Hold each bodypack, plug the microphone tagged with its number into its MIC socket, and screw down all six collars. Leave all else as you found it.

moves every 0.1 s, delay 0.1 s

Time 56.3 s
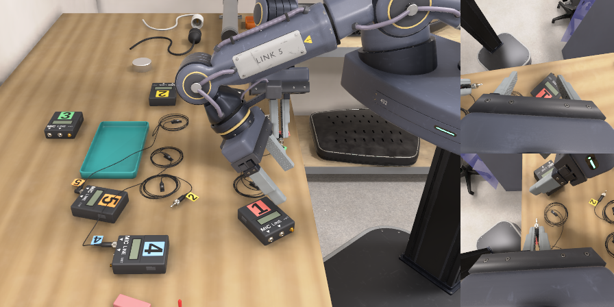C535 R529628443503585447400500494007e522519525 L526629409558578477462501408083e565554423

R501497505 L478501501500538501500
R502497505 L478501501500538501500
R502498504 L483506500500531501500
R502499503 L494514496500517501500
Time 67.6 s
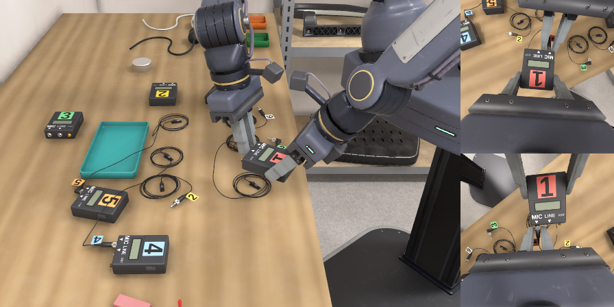C535 R513627431521597488450500413015e506546513 L525626418447579530549500587064e597514384

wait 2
R504500503
R507504505500499499500
R510523501
R512540496
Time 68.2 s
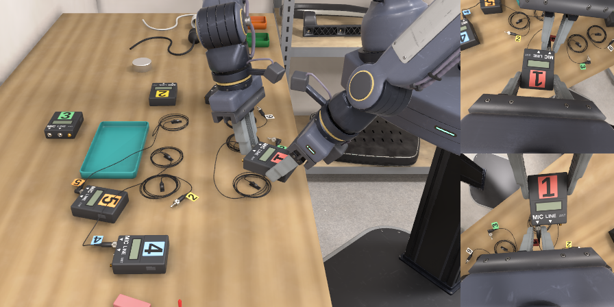C535 R515631432522597488451500413015e505548513 L526626418448580531550499586064e596514384

R506532491500500500500
R498508489
R492478495
R491458502
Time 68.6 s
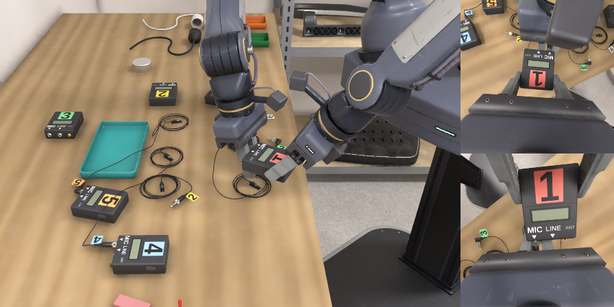C535 R515638429522597488451500413015e504553509 L525626417447579530549500587064e597514384

R497467509
R505491512
R511521506
R512540498
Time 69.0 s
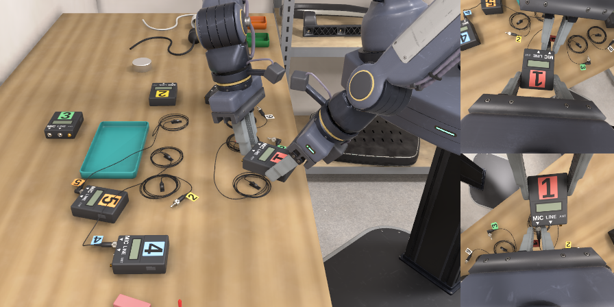C535 R514629432521597487450499413015e506546513 L526626418447579531550500587064e597514384

R506533491
R498509489
R492478495
R492459503
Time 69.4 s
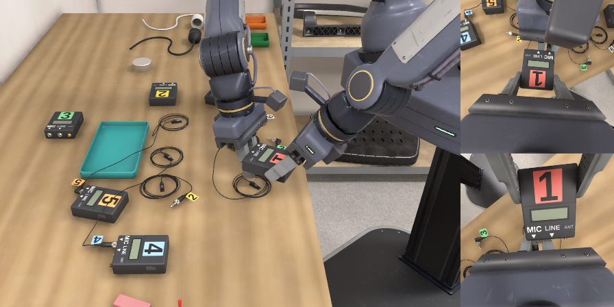C535 R514636429522597488451500413015e505551509 L525626417447579530549500587064e597514384

R497467509 L503500501
R505490511
R510521506
R512541498
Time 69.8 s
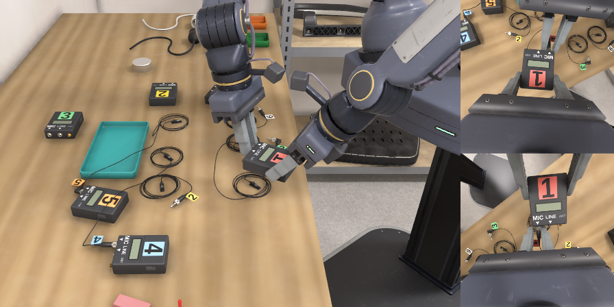C535 R514629432521597487450499413015e506546513 L526626418447579531550500587064e597514384

R507533492
R499509490
R493481495
R492463501e504484507
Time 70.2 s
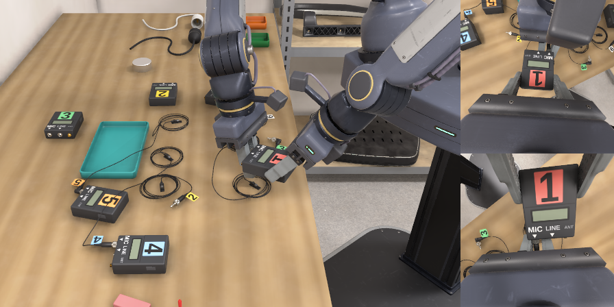C535 R514636429522597488450500413015e505551509 L525626417447579530549500587064e597514384

R496469506e504486510
R501486507e502494507
R503497505
hold
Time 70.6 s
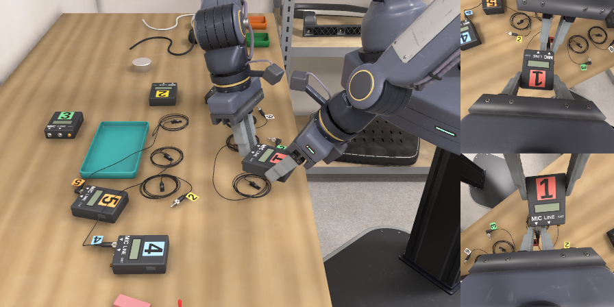C535 R513628431522597488451500413015e506547512 L525626418447579530549500587064e597514384

hold
hold
R501501500497500502500
R500503500494500504485
hold
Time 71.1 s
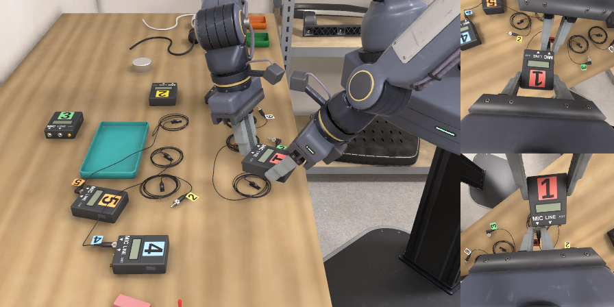C535 R513629431520597485451496413015e506547515 L525626417447579530549500587064e596514384

hold
hold
hold
hold
